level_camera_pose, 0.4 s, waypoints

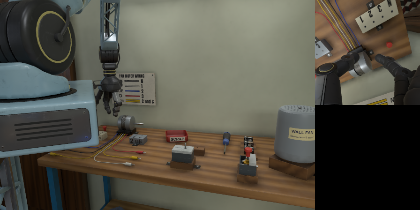R -238 277 1160, -2 100 2, -65 -3 76, 38, tips 0 -32 176, 30 125 157, 0 29 178, -30 122 159. Base. Camera 403, -1 21 98, 100 3 0
R441569540498600502435497576038t500500500i500500500m500500500r500500500 B500500500

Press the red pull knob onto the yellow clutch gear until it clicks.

R426583556496600503423495563038t500501499r500503497
